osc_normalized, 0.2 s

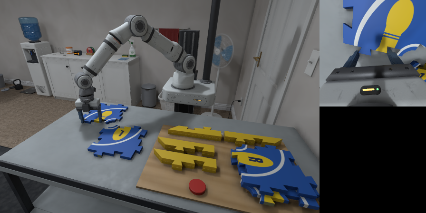R 527 -414 17, -1 0 -100, -32 95 0, 84. Base. Camera 1198 147 502, -86 -24 -45, -27 96 0

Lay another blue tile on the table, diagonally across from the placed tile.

[0.005, 0.000, -0.001, 0.000, 0.000, 0.000, -0.34, 0.000, 0.000, 0.000]
